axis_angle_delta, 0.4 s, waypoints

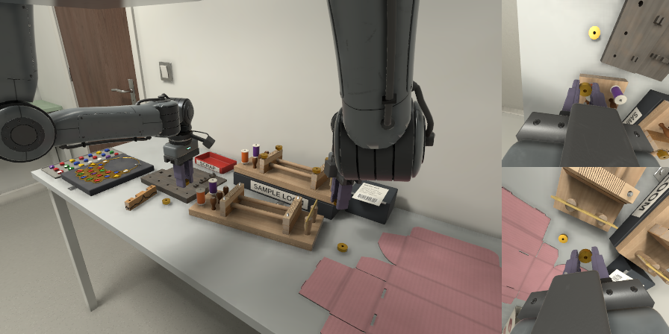R 487 -150 111, 0 -1 -100, 70 72 0, 25. L 324 261 110, 0 0 -100, 99 13 0, 23. Base. Camera -168 -340 503, 73 53 -42, 59 -81 1

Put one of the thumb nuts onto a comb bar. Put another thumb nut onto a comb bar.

right position: -0.2 5.3 -0.1; rotation: 0.00 0.01 1.00 45.3; gripper: 0.0
left position: 1.3 -6.2 -0.1; rotation: -0.01 0.00 1.00 33.9; gripper: 0.0
base: 0.0 -0.1 0.0
